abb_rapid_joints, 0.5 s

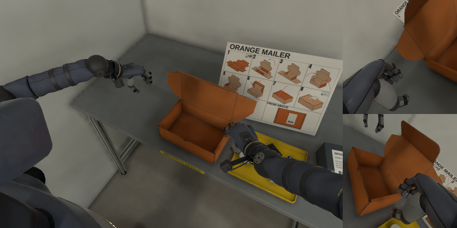R joints 113 45 -145 111 -34 -14 136, 555 -139 984, 25 25 -94, 69 63 35, 36, tips 15 22 124, 21 72 125, 4 72 125, -12 73 122, -28 75 109. L joints 66 62 -68 102 63 -48 22, 607 265 1026, 16 -7 -98, -91 37 -18, 40, tips 15 -20 124, 21 -75 125, 4 -74 125, -13 -75 122, -27 -77 110. Torso joints 754. Base. Camera 110 -223 1675, 51 37 -78, 51 -86 -7
T_ROB_R: MoveAbsJ [112.8,44.7,-145.4,110.7,-33.6,-13.9,136.3], vmax, fine, tool0;
T_ROB_R: g_MoveTo 35.7;
T_ROB_R: Set_thumb [15.0,21.7,124.2];
T_ROB_R: Set_index [20.7,72.4,125.3];
T_ROB_R: Set_middle [4.2,72.4,125.4];
T_ROB_R: Set_ring [-12.4,73.0,121.8];
T_ROB_R: Set_little [-27.7,74.8,108.8];
T_ROB_L: MoveAbsJ [65.5,61.8,-68.0,102.4,63.2,-47.6,21.8], vmax, fine, tool0;
T_ROB_L: g_MoveTo 39.8;
T_ROB_L: Set_thumb [14.9,-19.8,123.9];
T_ROB_L: Set_index [21.4,-74.8,125.1];
T_ROB_L: Set_middle [3.6,-74.4,125.2];
T_ROB_L: Set_ring [-12.8,-74.8,122.0];
T_ROB_L: Set_little [-27.0,-76.6,109.6];
Set_torso [754.2];
Set_base [0.0,0.0,0.0];

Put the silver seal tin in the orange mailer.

T_ROB_R: MoveAbsJ [114.9,40.0,-147.1,107.5,18.9,-17.2,99.2], vmax, fine, tool0;
T_ROB_R: g_MoveTo 57.4;
T_ROB_R: Set_thumb [14.9,11.3,124.2];
T_ROB_R: Set_index [20.8,83.0,125.4];
T_ROB_R: Set_middle [4.2,83.0,125.4];
T_ROB_R: Set_ring [-12.4,83.5,121.9];
T_ROB_R: Set_little [-27.3,84.9,108.9];
T_ROB_L: Set_thumb [15.0,-19.6,123.9];
T_ROB_L: Set_index [21.4,-74.9,125.0];
T_ROB_L: Set_middle [3.6,-74.5,125.2];
T_ROB_L: Set_ring [-12.8,-74.9,122.0];
T_ROB_L: Set_little [-27.1,-76.8,109.6];
